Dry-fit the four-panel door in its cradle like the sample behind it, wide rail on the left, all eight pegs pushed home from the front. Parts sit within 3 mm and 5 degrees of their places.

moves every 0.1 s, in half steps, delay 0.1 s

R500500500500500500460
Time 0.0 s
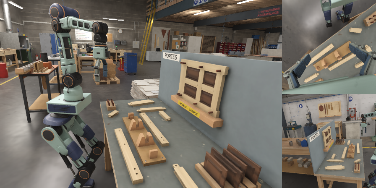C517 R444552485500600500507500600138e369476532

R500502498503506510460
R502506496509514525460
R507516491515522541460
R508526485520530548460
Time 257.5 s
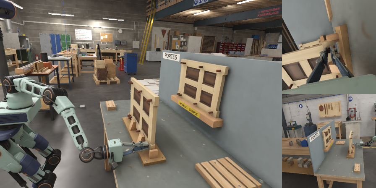C517 R509626429595500531500600500013e390569450

hold
hold
R496500498
R481500494
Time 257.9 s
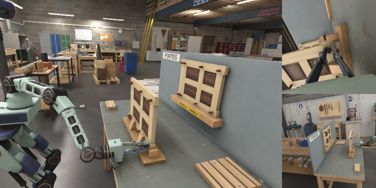C517 R509626429595500531500600500022e391569450

R462498488
R450488484
R446480484500498500540
R444468482500498500540
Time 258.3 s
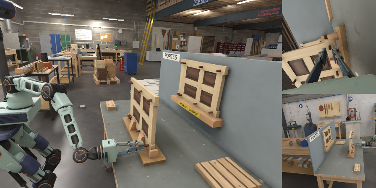C517 R499623426595500531500600500022e390560449

R442460483500500500540
R448458484500500500540
R458468489
R477482493
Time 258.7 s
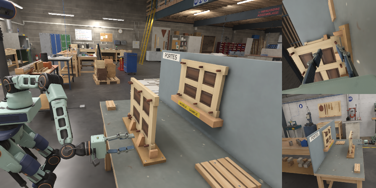C517 R488615422595500531500600500070e387548448

hold
R500500500
hold
hold
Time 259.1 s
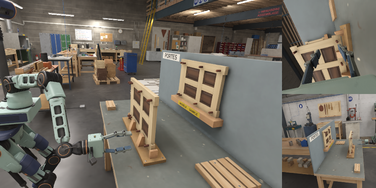C517 R487615422595500531500600500070e387548447

hold
hold
hold
hold
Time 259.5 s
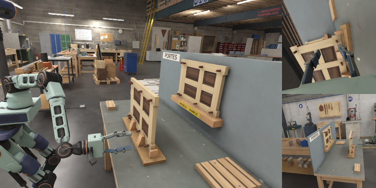C517 R487615422595500531500600500070e387548447

hold
hold
hold
hold
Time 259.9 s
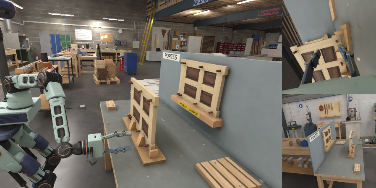C517 R487615422595500531500600500070e387548447

done
